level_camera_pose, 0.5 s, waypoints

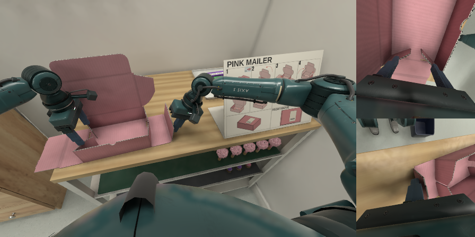R -12 435 354, -43 90 -12, -87 -44 -23, 0. L -342 401 313, 0 100 -1, 23 -1 -97, 84. Base. Head -11 47. Camera 1343, 0 73 68, 100 0 0
R497609338457590488413456477000 L414600328500600499523499403084 B500500500 E500500

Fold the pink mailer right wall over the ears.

R490600337457590488413456477000 L415604329500600500524500403083
